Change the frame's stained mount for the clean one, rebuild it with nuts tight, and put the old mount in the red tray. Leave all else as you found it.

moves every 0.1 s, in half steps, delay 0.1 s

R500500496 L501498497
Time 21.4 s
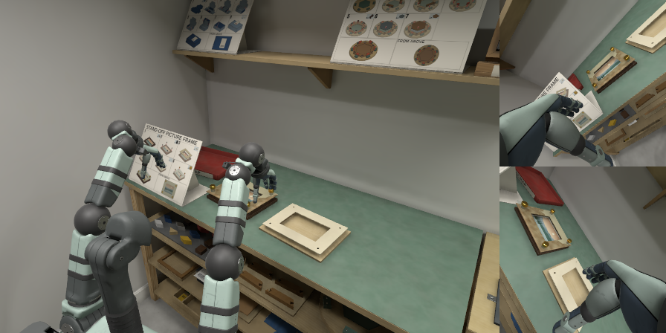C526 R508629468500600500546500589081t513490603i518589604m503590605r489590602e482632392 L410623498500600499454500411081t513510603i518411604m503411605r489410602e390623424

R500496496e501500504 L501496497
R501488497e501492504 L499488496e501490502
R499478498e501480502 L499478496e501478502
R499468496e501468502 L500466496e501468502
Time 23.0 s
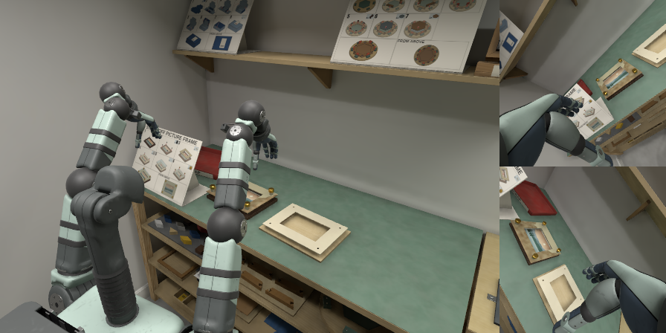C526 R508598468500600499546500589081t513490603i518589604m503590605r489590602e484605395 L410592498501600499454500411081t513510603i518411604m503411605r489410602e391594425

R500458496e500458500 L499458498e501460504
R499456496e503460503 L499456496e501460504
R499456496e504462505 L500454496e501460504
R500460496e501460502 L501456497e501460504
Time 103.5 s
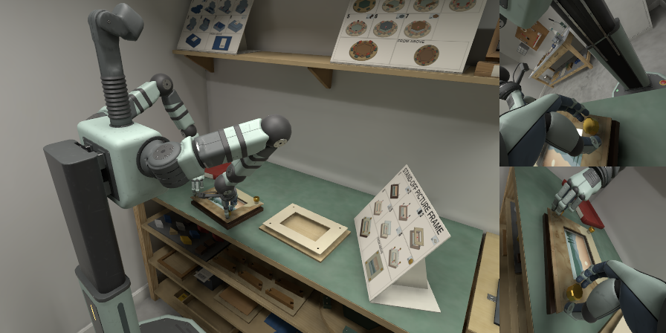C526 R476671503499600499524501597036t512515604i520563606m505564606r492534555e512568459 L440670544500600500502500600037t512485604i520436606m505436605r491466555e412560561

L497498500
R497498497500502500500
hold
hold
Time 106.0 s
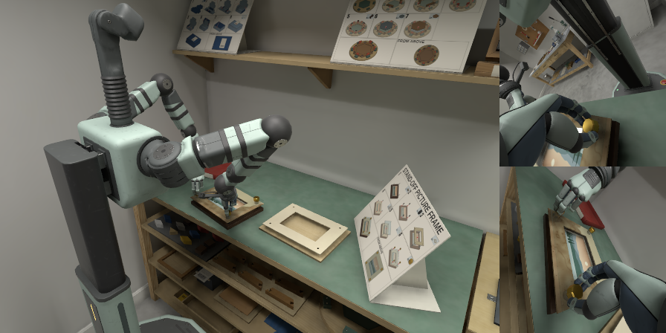C526 R476671503500600500502500600019t513523604i520555606m505554605r492535548e515570449 L439670544500600500479500598019t512477604i519446605m505446604r491464548e406560566

R496498498499412499500 L497498500501414499500
R496498498500402500500 L497500500501402499500
R496498498500400500500t502514496m499493498 L497498500501400499500
R496498498500400500500t502515496 L497498500501400499500
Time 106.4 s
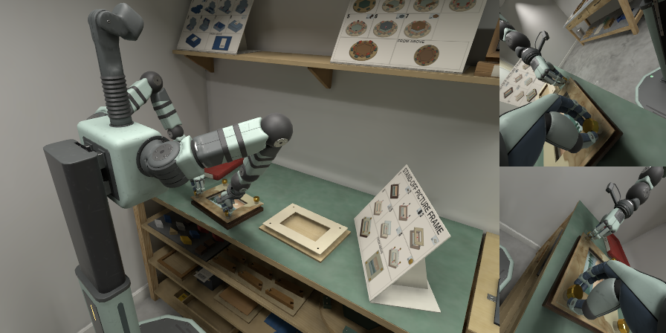C526 R476671504500600500431500572019t513523604i520554606m505554605r492536547e514566449 L439670544499600501416499554019t511477604i519445605m504446605r491464547e395559572

R496498498499402499500i499490497 L497500500500402497500
R496498498497408500500t502514496m500494498e476488574 L499498499500408497500
R496498498499418501500t501513497m501495498 L499498499501418499500
R497498497500428500500t501512497i499492498m501496498 L497500497501426501500e539504483
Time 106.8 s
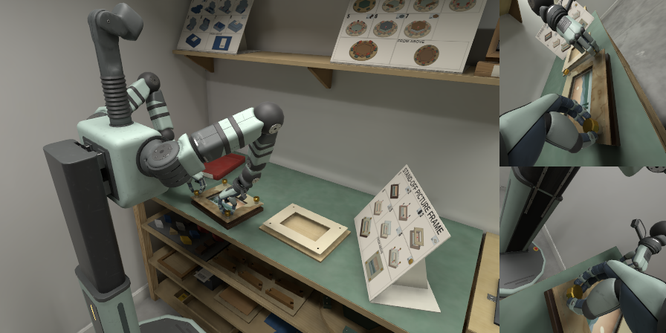C526 R476671504500600500402500521019t513522604i520554605m505553605r492536547e509563464 L439670544500600500400500498019t511477604i520445605m504446605r491464547e396560572

R497498497500438500500t501511497i499493498m500497499 L497500497500438500500e536508483
R499498499500450500500t501510497i499494498 L497498497501448499500e549506474
R499498499500456500500t501509498m500497499 L499498499501454499500
R497498497500456500500t500509498m500498499 L500498497500454500500e588496427
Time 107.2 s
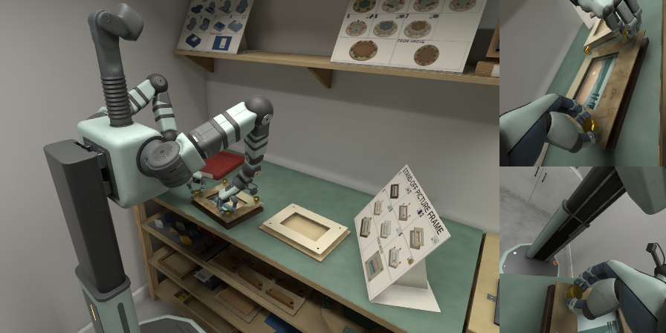C526 R476671504500600500402500481019t513522604i521554605m505554605r492536547e502561476 L439670544500600500409500458019t511477604i520445605m504446605r491464547e407560566

R497498497500452500500t500511497i498492498m500497498 L499498496501452501500e585508427
R499498499500450500500t500514497m500496498 L499498496503450500500e572524439
R497498500499448499500t501515496i499491498m500495498 L499498499501446499500e557530447
R497498500500450497500t501516495i499490497m500494498 L499498499501446499500
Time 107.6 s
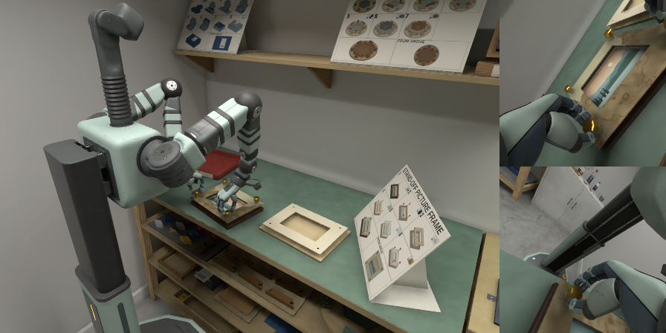C526 R476671504500600500416499446019t513522604i520554606m505554605r492536547e492560487 L439670544500600500430500428019t511477604i520445605m504445605r491464547e422564552

R497498500501466499500t501514496m500495498 L499496499501464499500
Rt501512497i498492498m500496499 L499496499503484500500e509504489
R497498500500498500500t500511497m500497499
Rt500509498i499493498
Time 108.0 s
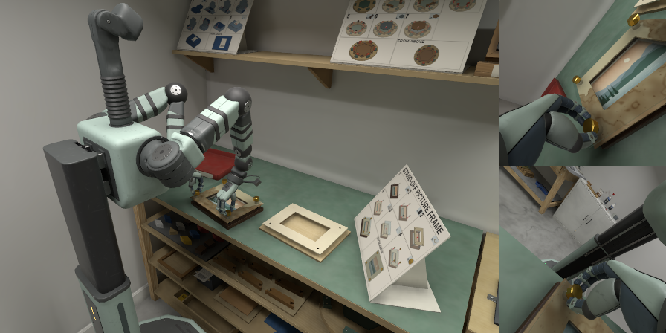C526 R476671504500600500425500434019t513522604i520555606m505554605r492536547e487559491 L439670544500600501443501418019t511477604i520445605m504445605r491464547e426566547

Rt500507498i499494498m500498499 L499498499500500500500t504485496i499508498
Rt500503499i500497499m500499499 Lt502494499i500503499m500503499
R500500500t500501500i499500500m500501500 L497498497t500501500i500499500m500499500
Rt500499500i500501500
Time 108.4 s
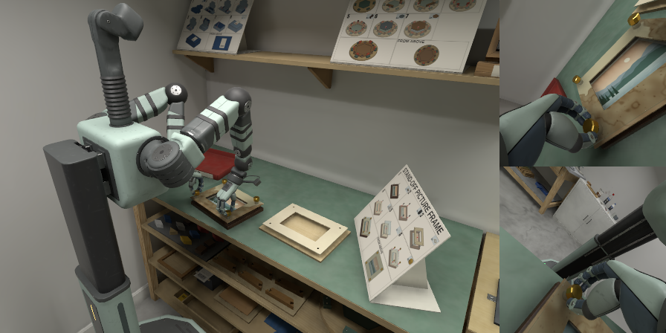C526 R476671504500600500425500434021t513521604i521555606m505555605r492536547e487559491 L439670544500600501443501418021t511478604i520444605m504445605r491464547e426566547

R499500499500502500500 L497498497500502500500i500499500m500499500
R499498499500518500500t500499500i500501500m500501500 L499500499500518500500t500501500i500499500m500499500
R499498499500538500500t500498500i500502500m500502500 L499500499499538501500t500502500i500498500m500498500
R500500497500550500500t500495500i499507500m500506500r500499502 L496500498499550501500t501506500i500494500m500494500r500501502e447484563
